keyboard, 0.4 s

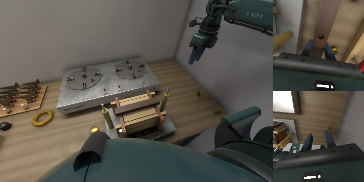R 279 279 454, 0 100 0, 81 0 59, 40. L -778 457 -4, 0 100 0, 98 0 22, 39. Base. Head -18 48. Camera 1317, 0 74 67, 100 0 0

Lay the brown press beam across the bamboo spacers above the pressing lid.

L> d70 r44 w23 e9 x10
